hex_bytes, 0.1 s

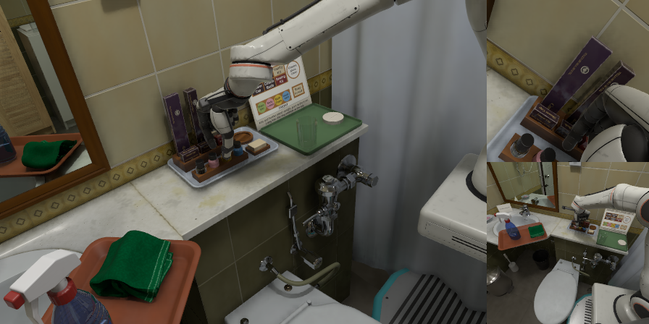R -123 507 851, -5 100 5, -60 -7 80, 25, tips 21 34 177, 22 98 178, 10 62 96, -14 58 84, -31 57 76. Base. Camera 577, -6 55 83, 99 12 0

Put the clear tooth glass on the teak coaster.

7FE806802800800800D248008008008008008008007FF8128028027EE8027EE7FC800800800
